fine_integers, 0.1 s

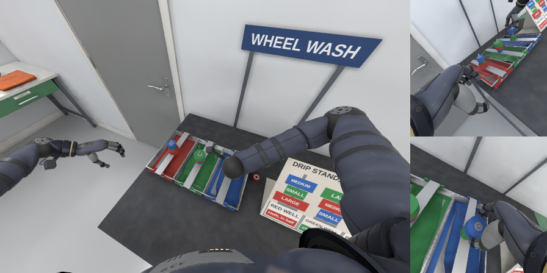R 423 -177 122, 8 7 -99, 71 -70 1, 51, tips 14 13 124, 24 78 125, 6 79 126, -10 43 56, -22 42 51. L 504 343 167, -10 -34 -93, -50 83 -25, 60, tips 15 -9 124, 21 -84 125, 4 -84 125, -13 -84 122, -27 -86 109. Base. Head -8 50. Camera 127 -11 715, 64 -9 -77, -14 -99 0
42294,-17736,12200,-28669,-11940,-1486,5081,1431,1266,12403,2362,7830,12547,590,7865,12566,-1015,4290,5554,-2205,4228,5066,50373,34257,16676,7388,-28207,4599,6006,1455,-901,12401,2133,-8418,12501,434,-8396,12520,-1267,-8445,12174,-2709,-8638,10874,0,0,0,-1383,8727

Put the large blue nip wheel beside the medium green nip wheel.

42310,-17724,11689,-28664,-11942,-1499,3624,1502,2652,12226,2358,7096,12512,584,7225,12442,-1050,4235,5621,-2165,4229,5053,50366,34252,16650,7388,-28205,4601,5961,1460,-909,12402,2131,-8426,12491,438,-8413,12523,-1263,-8384,12167,-2711,-8559,10926,19,0,-1,-1378,8726
